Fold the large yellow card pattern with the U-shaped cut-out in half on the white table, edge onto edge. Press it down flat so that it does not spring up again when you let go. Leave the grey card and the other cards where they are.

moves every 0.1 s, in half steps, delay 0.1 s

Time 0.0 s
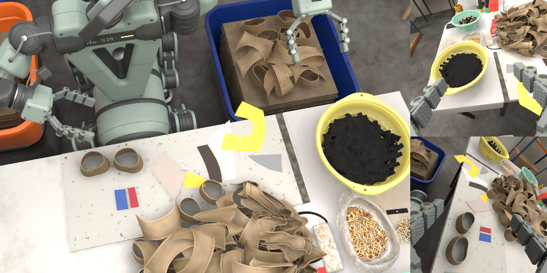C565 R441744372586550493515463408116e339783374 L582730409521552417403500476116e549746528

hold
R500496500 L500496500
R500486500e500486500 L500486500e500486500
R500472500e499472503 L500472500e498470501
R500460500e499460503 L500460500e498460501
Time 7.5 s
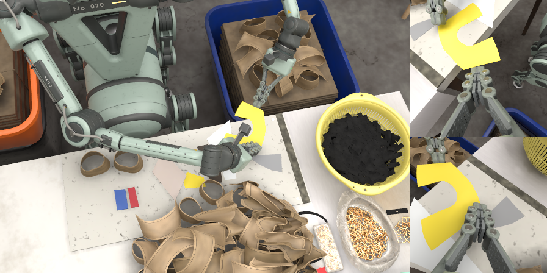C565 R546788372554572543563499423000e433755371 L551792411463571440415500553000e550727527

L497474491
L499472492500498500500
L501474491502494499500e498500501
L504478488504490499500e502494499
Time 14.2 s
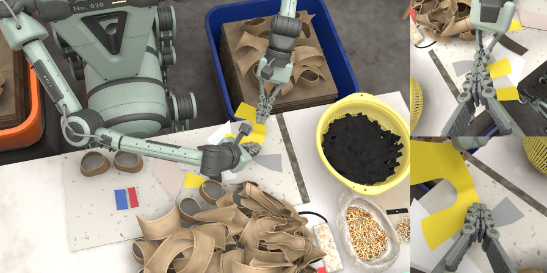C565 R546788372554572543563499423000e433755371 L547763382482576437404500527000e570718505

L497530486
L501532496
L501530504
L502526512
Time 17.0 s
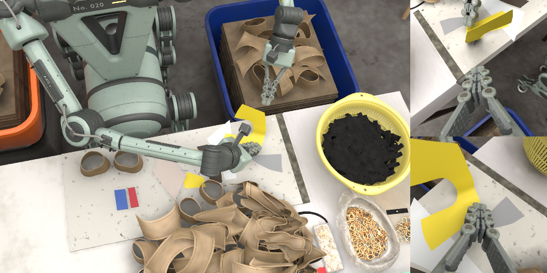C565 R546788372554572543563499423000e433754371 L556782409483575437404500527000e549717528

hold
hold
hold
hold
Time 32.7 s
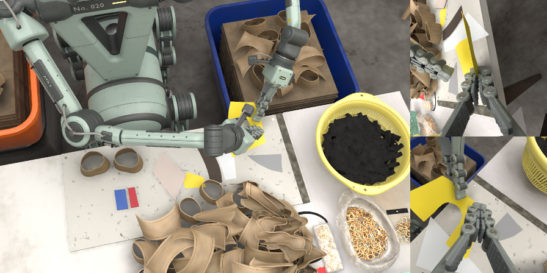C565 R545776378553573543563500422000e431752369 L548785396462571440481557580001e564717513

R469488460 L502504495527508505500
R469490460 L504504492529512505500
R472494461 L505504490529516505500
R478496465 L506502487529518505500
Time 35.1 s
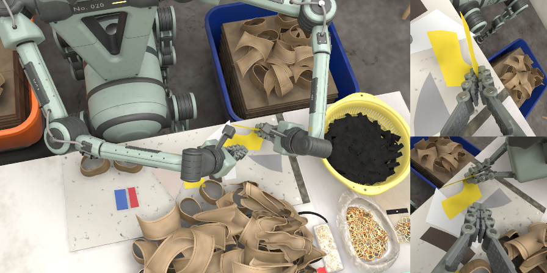C565 R534772363553573543563500423000e424750364 L550785384461575553519450585001e579718434

hold
hold
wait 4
L501498502500500500516
hold
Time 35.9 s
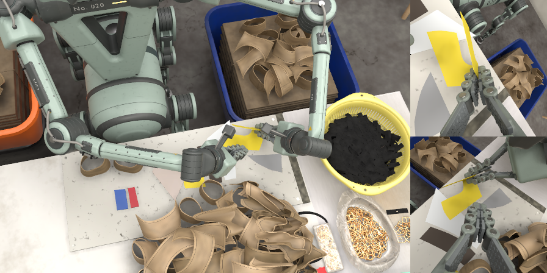C565 R534772363553573543563500423000e424750364 L550784384461575553519450585001e579718434

L500500500
hold
hold
hold
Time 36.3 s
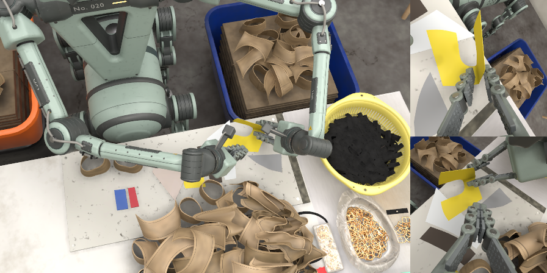C565 R534772363553573543563500423000e424750364 L550784384461575553519450585017e579718435

L502494495500500500509
L511484488
L519474481498496501507
L526468478494488500500
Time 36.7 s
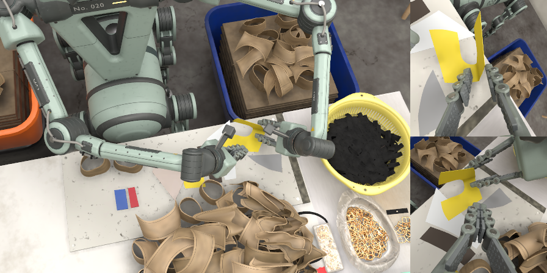C565 R534772363553573543563500423000e424750364 L552782383460575553519450585028e579718434

L530470483489480499500
L529478492487472500500
L523486505485468499500
L517492518483468500500
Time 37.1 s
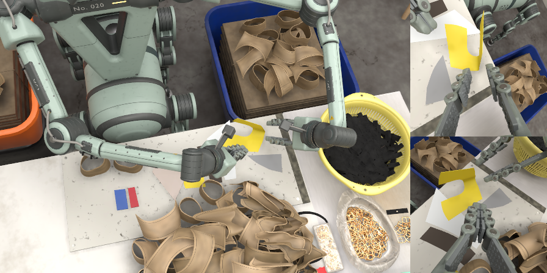C565 R534772363553573543563500423000e424750364 L558776380452579538503458591030e580716439

L511494526483470500470
L508496529485470501500
L503498528485470501500
L500498523485470501500
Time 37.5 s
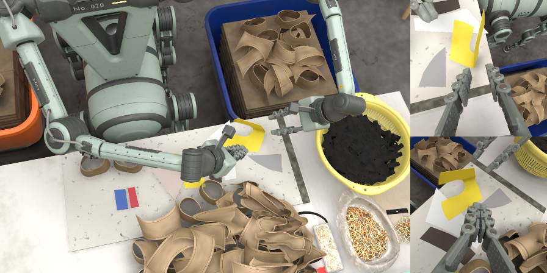C565 R534773363553573543563500423000e424750364 L560775386446583513478471593021e583716462

R502502499 L496498520485470501500
R503504501 L494502519485470501500
R506506506 L492502520485470501500
R510510509 L489502518485470499500
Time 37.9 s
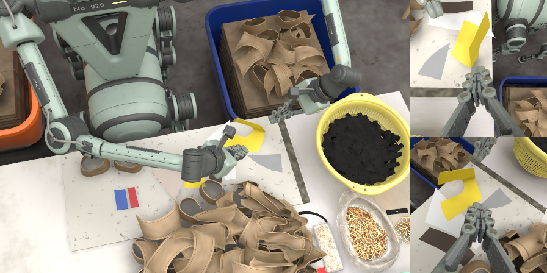C565 R535773363553573543563500423000e424750364 L559775390445583493459480589000e581716476

R512514511 L490502514483470500500e475506574
R514516510e506506504 L489502510484472501500e475510568
R515518512e512508511 L487502506485474501500e474508560
R515516512 L485502505487474500500
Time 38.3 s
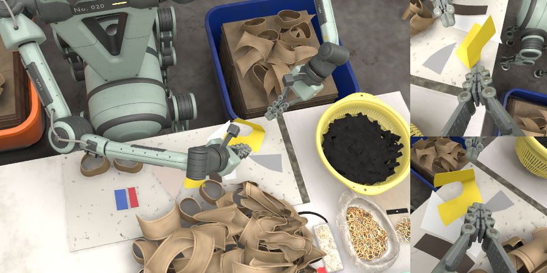C565 R538777366553573543563500423000e427751366 L556776393450581468438492578000e574718496

R515514512 L482504504487474500500
R511514509 L482508502487474500500
R509510508 L483504500488478502500
R506506504 L485502499492484501500
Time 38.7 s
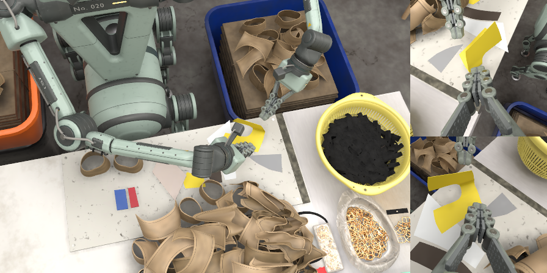C565 R541780368553573543563500423000e429752368 L552777393457576452424499565000e569718507

L491502499496490499500
hold
R500500500
hold
hold
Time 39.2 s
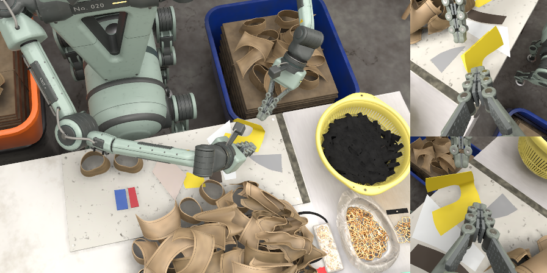C565 R541780369553573543563500423000e429752368 L551777393460576448421500561000e567717509

R505504502
R511510507
R515516514
R518520515
R515520512
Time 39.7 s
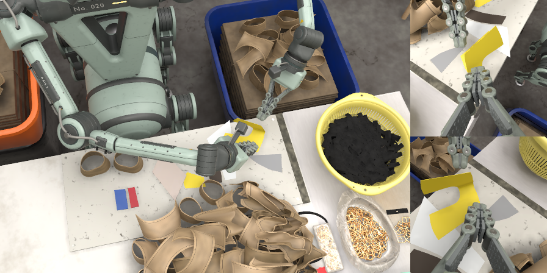C565 R543782370553573543563500423000e431753369 L551777393460576448421500561000e567717509

R511520509
R506520504 L499500496
R501518502 L497500491
R500514500 L495500485
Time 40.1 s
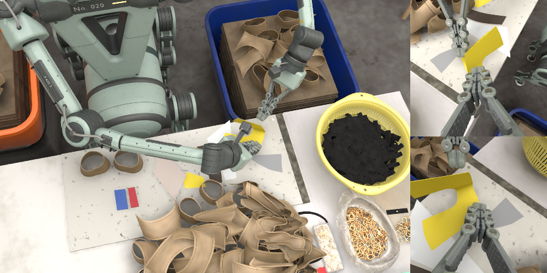C565 R546787372553573543563500423000e433755371 L551777393460576448421500562000e568717508

R500510500 L495502479
R500510500 L496504476
L497506478
L498508482
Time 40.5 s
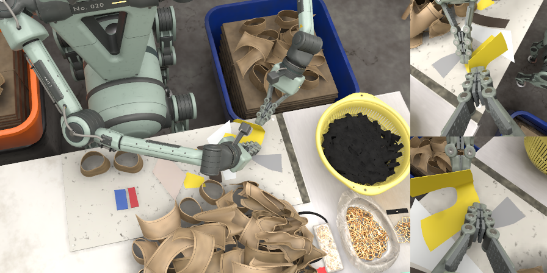C565 R545788372553573544563500423000e433755371 L550777388460576448421500562000e571717503

L499512485
L501514489
L501514491
L502512495
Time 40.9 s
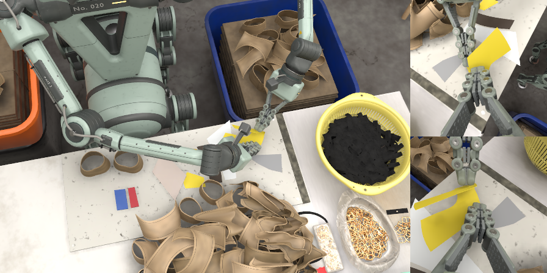C565 R545788372553573544563500423000e433755371 L549779385460576448421500562000e572717500

L501508497
hold
L500502500
hold
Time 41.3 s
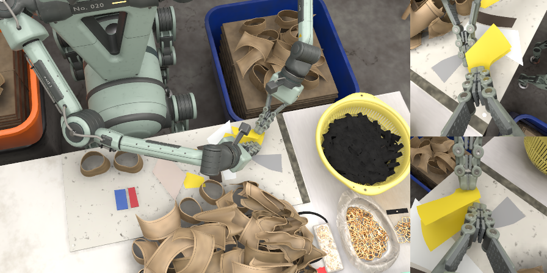C565 R545788372553573544563500423000e433755371 L549781385460576448421500562000e573717499

hold
L500504500
R500508500 L500506500
R500502500 L501508502e498506501
R499494498 L501508502e498508501
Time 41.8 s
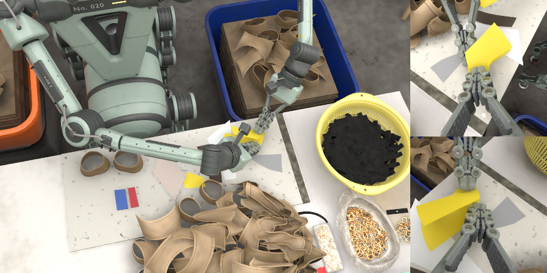C565 R545788372553573544563500423000e433755371 L549782385460576448421500562000e573716499

R490490491 L501506502
R479490482 L501506502
R471492476 L501510502
R471490476 L501512504
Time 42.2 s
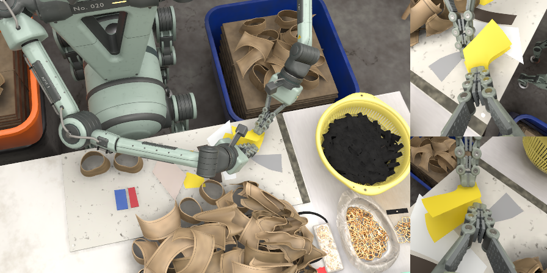C565 R542786369553573543563500422000e431754370 L549783385460576448421500562000e573717500

R473486477 L501512504
R476484479 L501514504
R480482484 L501518504
R485482488 L501520504
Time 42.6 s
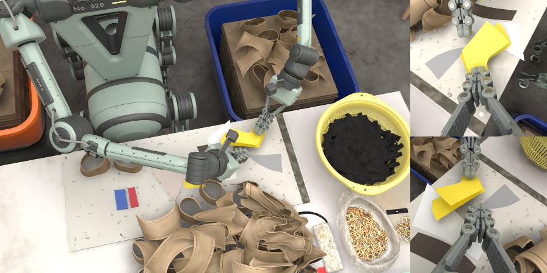C565 R536783365553573543563500423000e425754367 L550786386460576448421500562000e573717500

R491484492 L501520502
R494488496 L501518502
R499496496 L501520502
hold
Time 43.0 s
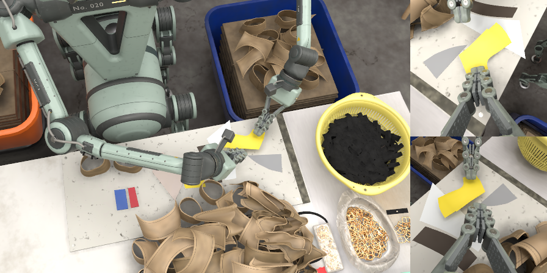C565 R534779363553573543563500423000e424752365 L550788386460575447421501561000e573717500

hold
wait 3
R504502499
R504504499
hold
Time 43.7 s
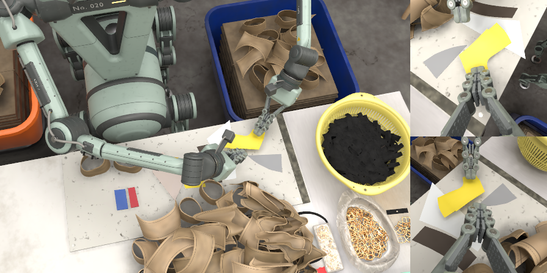C565 R534779363553573543563500423000e424752365 L550788386460575447421501561000e573717500

hold
hold
R499498498500500500540 L501514502
R497492497500500500540 L501506502
R495482498500500500540 L501488502
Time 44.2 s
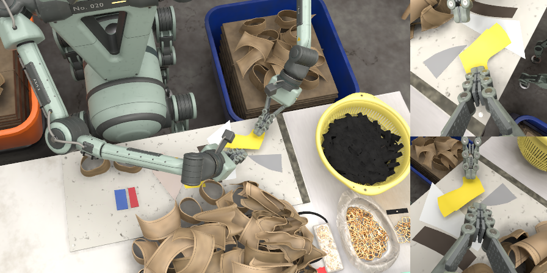C565 R534779363553573543563500423000e424752365 L550788386460575448421500561000e573717500

R492474501500500500540 L502468506502500499540
R489466506500500500540e496496495 L503450509500500500540
R488462508500500500540 L505438513500500500540
R487464511501500502540 L505436520500500500540
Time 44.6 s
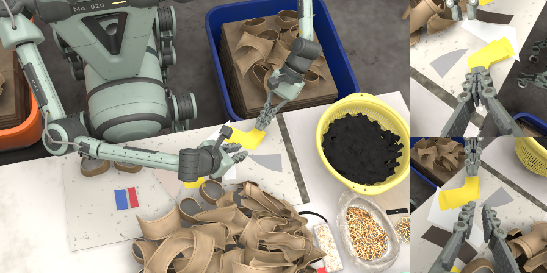C565 R532773364553573543563500423022e422751364 L551779388460575448421500561002e571717503

R487464513500498500540 L507440527500500500540e479510531
R489464517500498500540 L510444530500500500540
R491468516500500500533 L511450532500500500540
R492474513 L508462529501502502540
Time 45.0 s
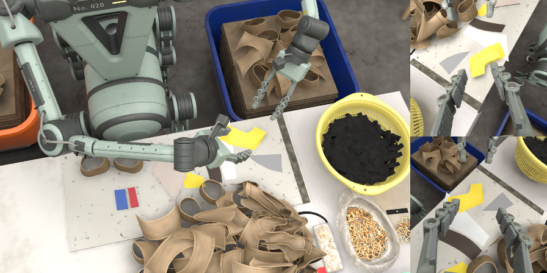C565 R530765367553573543564500423078e420749362 L553766394460576448421501561054e566718510

R493480511 L507472525501502502529
R496486508 L506482517
R499492503 L503490509
hold
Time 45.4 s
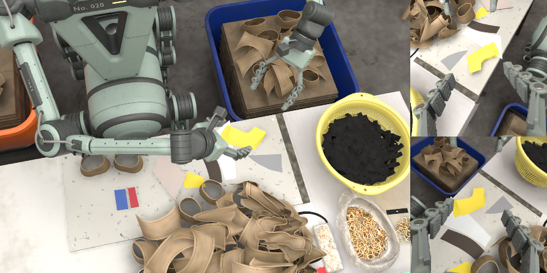C565 R528760369553573543563499423090e419748361 L554760399459576449421500562090e563719514

hold
L500500500
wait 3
R498500501
hold
R498500501
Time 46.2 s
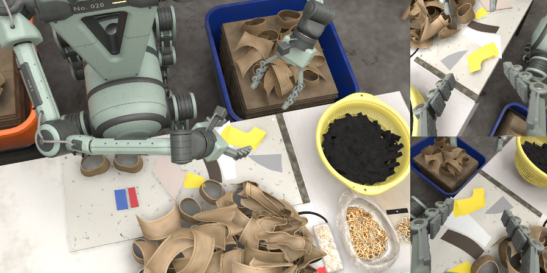C565 R528760369553573543564500423090e419748361 L554760399459576449421500562090e563719515

hold
hold
hold
hold
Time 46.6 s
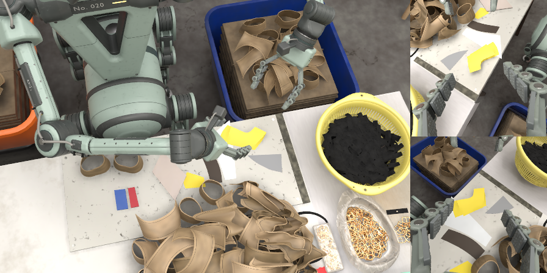C565 R528760369553573543564500423090e419748361 L554760399459576449421500562090e563719514

hold
hold
hold
hold
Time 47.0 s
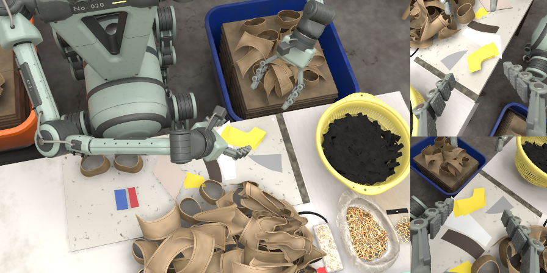C565 R528760369553573543564500423090e419748361 L554760399459576449421500562090e563719514

done
